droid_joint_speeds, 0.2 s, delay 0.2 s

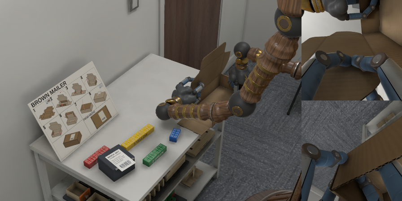R joints -18 1 3 93 -10 -95 0, 538 -168 25, 3 -17 -99, 97 24 -2, 20, tips 0 -24 173, 4 1 163, -3 16 171, -25 3 174. L joints 1 14 16 54 82 -94 -76, 629 67 132, 17 -99 -4, -60 -7 -80, 5, tips 0 10 177, 12 0 175, -1 -15 176, -13 -1 176. Torso joints 548. Base. Camera -609 1475 1445, 60 -53 -60, -67 -75 -1

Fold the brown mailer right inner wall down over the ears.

[0.00, 0.01, 0.00, -0.06, 0.00, 0.05, 0.01, 0.98, -0.003, 0.005, -0.005, 0.000, 0.000, 0.000, 0.000, 0.000, 0.000, 0.006, -0.001, -0.003, 0.00, 0.01, 0.00, -0.01, 0.00, 0.00, 0.00, 1.00, 0.000, 0.000, 0.000, 0.000, 0.000, 0.000, 0.000, 0.000, 0.000, 0.000, 0.000, 0.000, 0.000, 0.000, 0.000, 0.00]
